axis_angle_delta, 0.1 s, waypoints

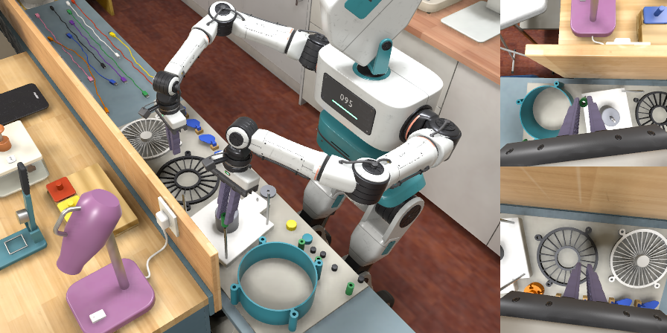R 511 -361 117, 0 0 -100, -5 -100 0, 14. L 576 34 221, 25 5 -97, 17 -99 0, 18. Base. Camera 1010 739 1272, -41 -56 -72, -81 58 1

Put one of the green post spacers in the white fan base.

right position: 0.0 0.0 0.1
left position: 0.1 0.0 -1.9; rotation: -0.47 -0.88 -0.02 0.1; gripper: 1.0
base: 0.0 0.0 0.0
